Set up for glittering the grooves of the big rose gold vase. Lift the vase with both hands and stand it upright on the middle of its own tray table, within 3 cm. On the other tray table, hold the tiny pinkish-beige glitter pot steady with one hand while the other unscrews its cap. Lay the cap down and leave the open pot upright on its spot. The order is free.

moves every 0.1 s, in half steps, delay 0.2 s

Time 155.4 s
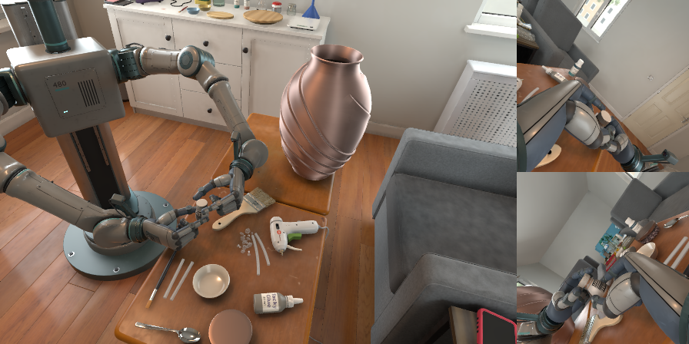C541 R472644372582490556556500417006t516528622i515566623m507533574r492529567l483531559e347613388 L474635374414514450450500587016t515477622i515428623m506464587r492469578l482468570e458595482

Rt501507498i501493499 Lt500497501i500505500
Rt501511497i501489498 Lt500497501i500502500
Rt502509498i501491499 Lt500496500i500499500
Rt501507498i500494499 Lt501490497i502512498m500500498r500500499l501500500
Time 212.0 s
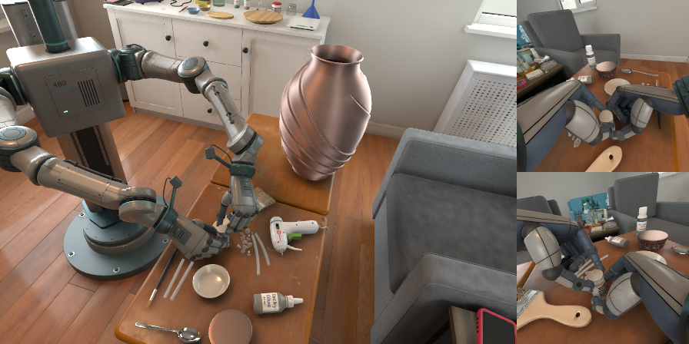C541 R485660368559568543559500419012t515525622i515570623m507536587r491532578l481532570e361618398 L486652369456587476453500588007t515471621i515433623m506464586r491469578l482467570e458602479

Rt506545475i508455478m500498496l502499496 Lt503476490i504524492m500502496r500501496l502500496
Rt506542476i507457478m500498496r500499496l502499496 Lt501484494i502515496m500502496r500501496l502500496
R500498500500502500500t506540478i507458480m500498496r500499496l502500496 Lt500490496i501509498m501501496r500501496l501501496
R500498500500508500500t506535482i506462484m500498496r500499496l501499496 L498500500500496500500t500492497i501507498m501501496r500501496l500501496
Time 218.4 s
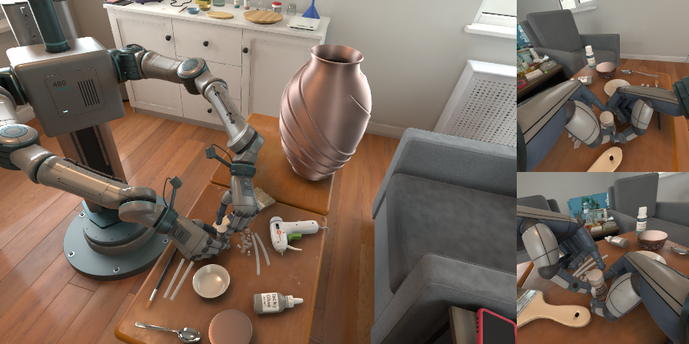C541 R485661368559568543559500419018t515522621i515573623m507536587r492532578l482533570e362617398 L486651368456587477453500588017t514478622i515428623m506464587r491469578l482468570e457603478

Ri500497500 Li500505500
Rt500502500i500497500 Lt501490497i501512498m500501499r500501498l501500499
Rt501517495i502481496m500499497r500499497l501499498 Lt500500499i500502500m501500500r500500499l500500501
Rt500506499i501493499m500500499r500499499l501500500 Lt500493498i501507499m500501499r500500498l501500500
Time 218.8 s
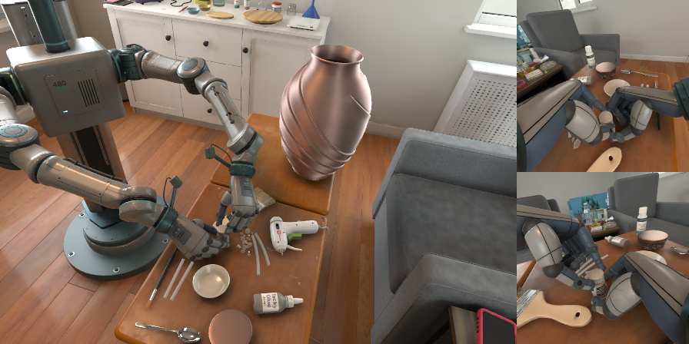C541 R485661368559569543559500419013t515525621i515570623m507536587r492532578l482533570e361617398 L486651368456587477453500588009t515472622i515433623m506464587r491469578l482468570e457603478

Rt502523492i503477494m500499497r500499497l501499498 Lt501486496i502513497m500502496r500501496l501501497
Rt505537482i507463484m500498496r500499496l501499496 Lt502482495i503517496l502501496
Ri507462484l502499496 Lt501487496i501512497m500502496r500501496l502501496
Rt504533484i506465486m500498496r500499496l502500496 Lt501489497i501511498m500502496r500501496l502500496
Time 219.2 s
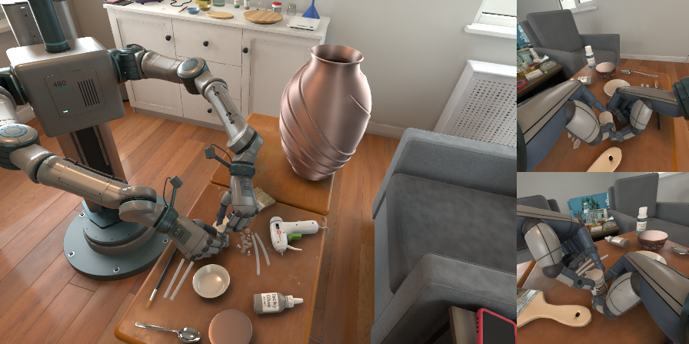C541 R485661368559569543559500419008t515528621i515567623m507536585r492531576l482532569e361617398 L486651368456587477453500588005t515471622i516436623m506465584r492469576l482469568e457603478

Rt503529487i505470489m500499496r500499496l502500496 Lt501490497i501510498m500501496r500501496l501501496
R500498502500508500500t502524491i503475493m500499496r500499496l501499496 L498500500500494500500t501489497m500501496r500501496l501501496
R498498502500516500500t502518494i502481495m500499496r500499496l500499496 L498500500500486500500t501492498i501507499m501501496r500501496l501500496
R498496502500522498500t502512496i501486497m500499496r500499496l500500497 L498498502500480500500t501494498i500504499m501501496r500501496
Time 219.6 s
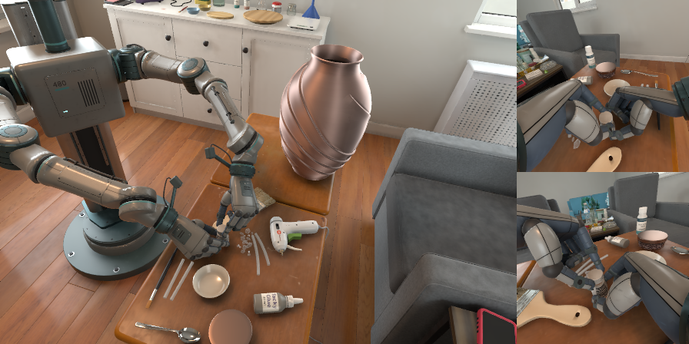C541 R485661368559569542558500418007t515528621i517567623m507534579r492530572l484531563e361617398 L486651368456587476453500588005t515472622i516436622m506467579r492471572l483470563e457603478

R499498504500528498500t503508498i502490498m500499496r500499496 L500500502500476500500t501496499i500502500m500500497r500500496l500499499
R499498504502528500500t503506499i501493499m500499496r500499496l501501498 L500502502500476500500t501496499i500501500m500499499r500499498l500499502
R498496502502528500500t502504499i501495499m500500497r500500497 L498500502500476500500t501497499i499500500m500499502r500499501l500499504
R498498502500530500500t501507498i500492499l500500501 L498502500500474500500t501498500m500499504r499499503l500499505
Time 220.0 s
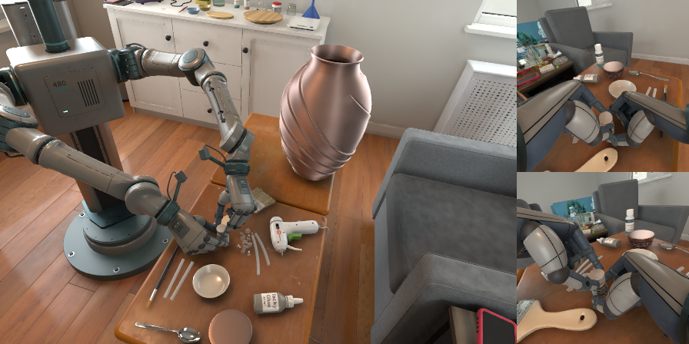C541 R485661369566568531543499410007t515528621i515568623m507532575r492528568l483531559e363605399 L486651368460587470440500580006t515473622i515436623m507468575r492471568l484469559e459597482

R499498504500532500500t502510497i501489498l500500501 L498502500500474500500m499499505r499500503l500500505
R501498504502528500500t502514496i502485497m500500499r499501498 L498500500500478500500t501499500i500501500m499499505r500500503l500500505
R500500502502522500500t502511497i502488498m500500498l501500500 L498500500502482500500i499500500m500499504r500500502e482470492
R500500502500514500500t501509497i501491498r500500497 L500500500502488500500m500499503r500499502l500499504
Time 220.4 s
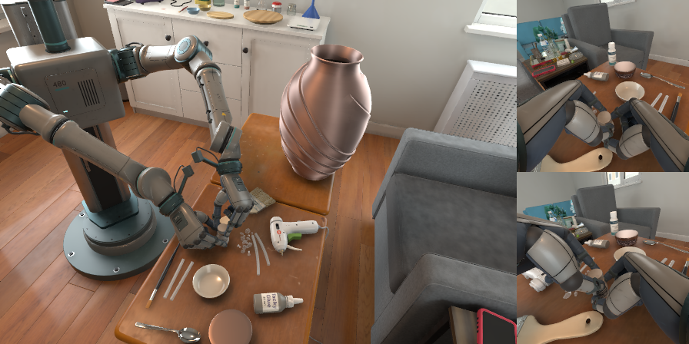C541 R485661369571568518525500403008t515527621i515568623m507533572r492528566l483531558e368596407 L486651368465586463427500569006t515472622i515435623m507467579r492470571l483469563e456588482

Rt501509498i501492499r500500497l500500499 Lt500499500i500501500m500499502
R500500500500502500500t501508498i501493499 Li500501500
Rt501511497i501490498 Lm500499501
Rt502509498i501493499
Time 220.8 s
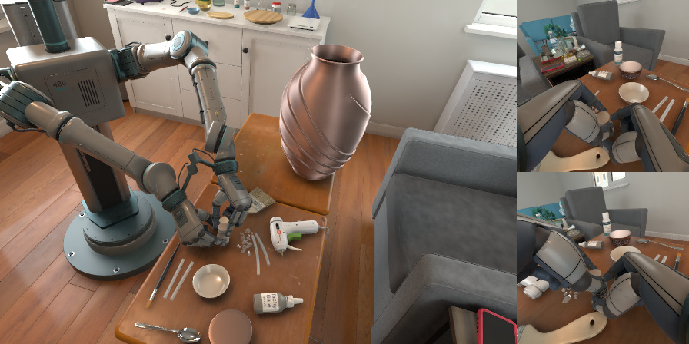C541 R485661369573568510514500401008t515527622i515567623m507533571r492529564l483531557e370595409 L486651368469587461421499562007t515472622i515434623m506465583r492469575l482469567e454584481

Rt501506498i500495499l501500501 Lr500501500
Rt500503500i500498500r500500499 Lr500501500
Rt500499500i500501500r500500501l499500500 Lt500501500i500499500r500500499l500500499
Rt500497500i500502500r499500500l499500500 Lt500503500i500497500r500499499l500500499
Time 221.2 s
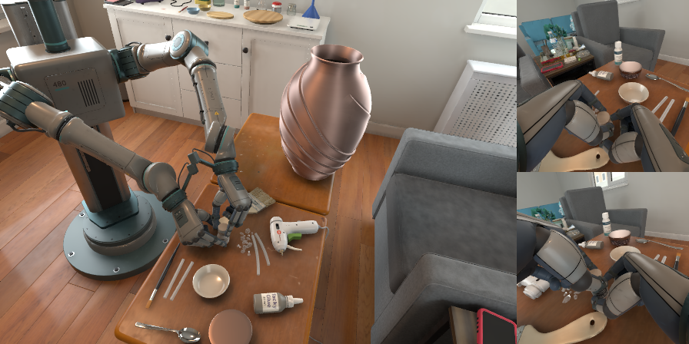C541 R485661369573568510514500401008t515527622i515567623m507533570r492529564l483531556e370595409 L486651368469587461421499562007t515472622i515434623m506465584r492469576l482468567e454584481

Rt500496500i500504500r500500499l500500499 Lt500505500i500495500
Rt500495500i500505500m500500503r500500503l501500504 Lt500505500i500494500m500500501r500500501l500500502
Rt500498500m500502506l500501506 Lm500500502r500500502l500499502
Rt500499500m500501507r499501509l500500506 Ll500499502
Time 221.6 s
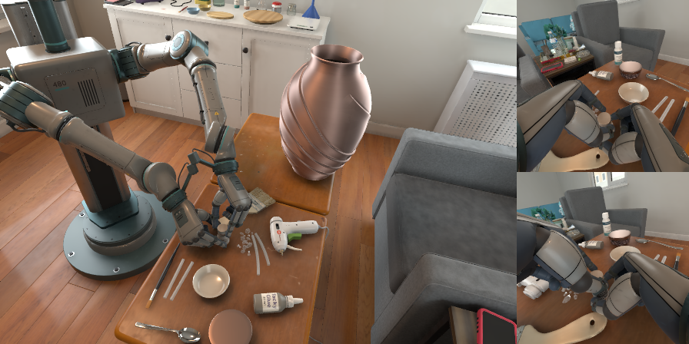C541 R485661369573568510514500401013t515523622i515571623m507533570r492529564l482531556e370595409 L486651368469587461421499562013t515475622i515431623m506465584r492469575l482468567e454584481

Rm500500509l500501509 Lm500499502l500499502
Rm499502509l500501505 Lr500500501
Rm499502507r500501503l500501503
Rm500503505r500501503l500501502 Ll500500501
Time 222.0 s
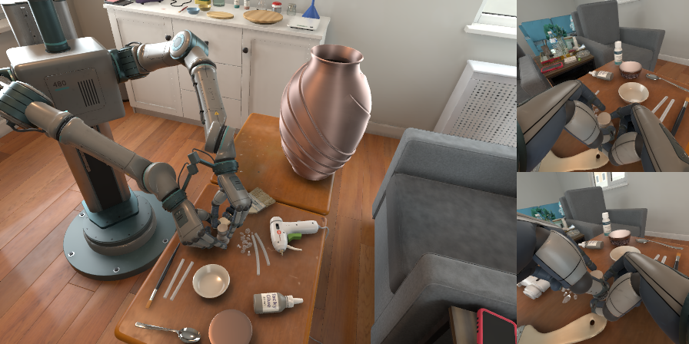C541 R485661369573568510514500401017t515521622i515574623m507533580r491529573l482531565e370595409 L486651368469587461421499562017t515478622i515428623m506464586r492469577l482468569e454584481

Rr500501503l500501502
R500500498500494500500m500501502r500501503l500501504 L500500500500504500500l500500501
R500500498500488500500 L500500500500510500500
R501500496500480500500 L504502499500518500500
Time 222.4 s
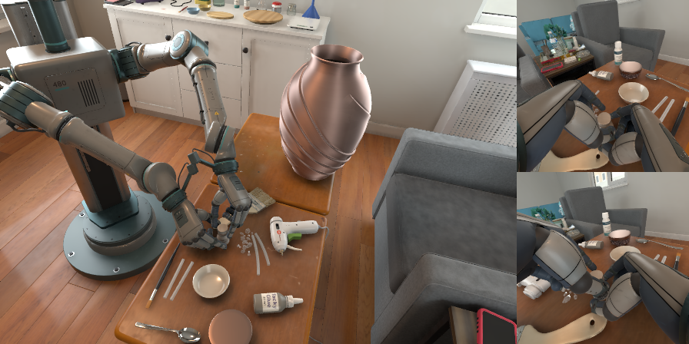C541 R485661369572568510514500401019t515521622i515574623m507536586r491531577l482532568e370595409 L486651368469587461422500562017t515478622i515427623m506464587r492469578l482468570e454584481

R501500496500472502500 L504500499500524500500
R501500496500470502500 L504500501500526500500
R501500496500472500500 L502498502498524500500
R501502496500472498500 L502500500498524500500
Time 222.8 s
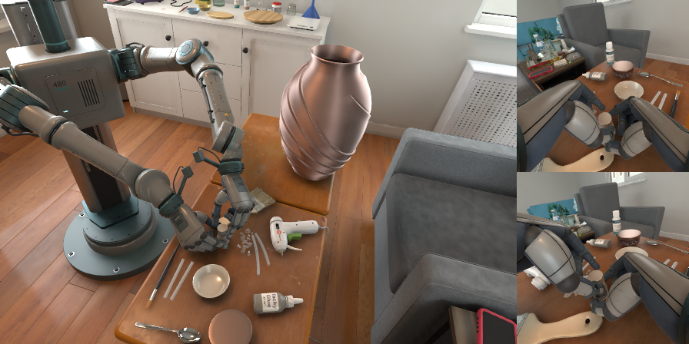C541 R485661369570569520528500404019t515521622i515574623m506536587r491531578l482533570e368596406 L486651368464587465430499571017t515478622i515427623m506464587r492469578l482468570e457591482

R501502494498472500500 L504500499500524500500
R498502492498472500500 L504500497500524500500
R499502496500476500500 L502500498500520500500
R500502498500482500500 L498500500500514500500
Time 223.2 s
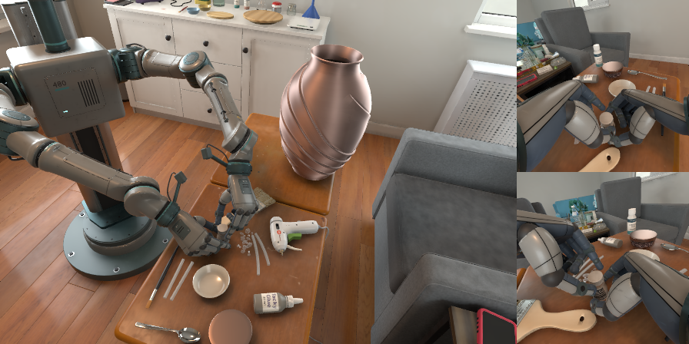C541 R485661368563568536549501413019t515521622i515574623m506536587r491531578l482533570e363607399 L487651369458587473446500584017t515478622i515427623m506464587r492469578l482468570e459599481

hold
L500500500
hold
hold
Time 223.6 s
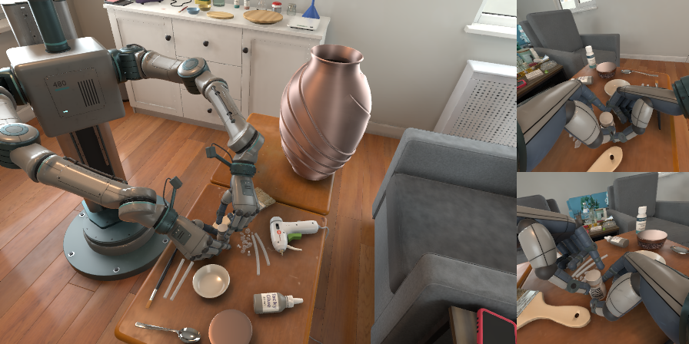C541 R485661368559568543558501419019t515521622i515574623m506536587r491531578l482533570e362616398 L487651369456587477453500588017t515478622i515427623m506464587r492469578l482468570e458603479

hold
R501500504 L498502502
R501500506t500505500i500494500 L499502504t500495500i500504500
L501502504
Rt500505500 Lt500495500i500504500
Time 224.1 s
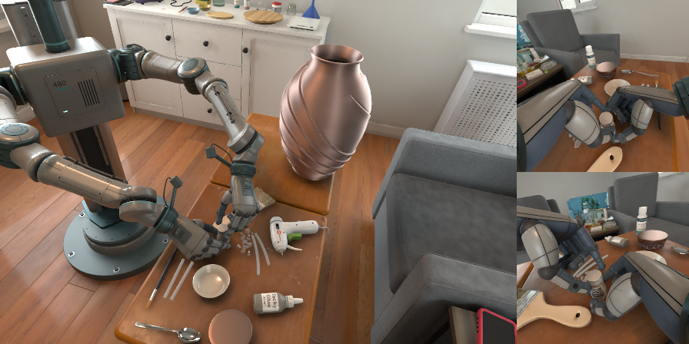C541 R485661369559568543558500419019t515521622i515574623m506536587r491531578l482533570e362616398 L486651369456587477453500588017t515478622i515427623m506464587r492469578l482468570e458603479

R500500500t501510497i501488498m500499498r500500498l501499500 Lt500499500i500501500
Rt501517495i502481496m500498496r500499496l501499497 Lt501487496i502514497m500501498r500500498l501500499
Rt501515495i502483496m500498496l502499496 Lt500498500i500503500m499500500r499500500l501500501
Rt501514496i502485497m500498496r500499496 Lt501486496i502515497m500501498r500500498l501500499
